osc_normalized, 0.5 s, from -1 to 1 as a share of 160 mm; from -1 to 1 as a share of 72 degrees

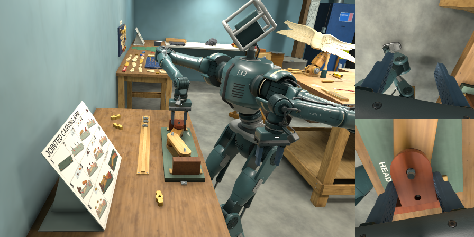R 312 -145 84, -1 -3 -100, 92 -39 0, 51. L 272 420 157, 0 0 -100, 94 -34 0, 60. Base. Camera 957 973 631, -46 -80 -38, -88 47 6

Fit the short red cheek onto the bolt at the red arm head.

[0.001, -0.005, -0.023, 0.018, -0.006, 0.000, 0.25, 0.000, 0.000, 0.000, 0.000, 0.000, 0.000, -0.09, 0.000, 0.000, 0.000]
